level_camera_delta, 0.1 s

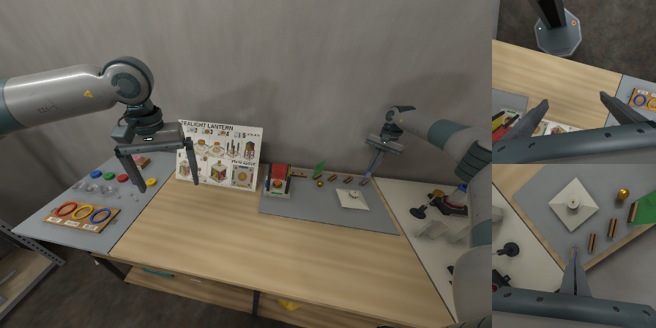R 586 512 609, 2 100 -2, -56 3 83, 2. L -209 330 333, 0 100 0, -98 0 -21, 128. Base. Camera 611, 0 62 78, 100 0 0

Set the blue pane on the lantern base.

R497467500500500500498 L500500500500500500500 B500500500
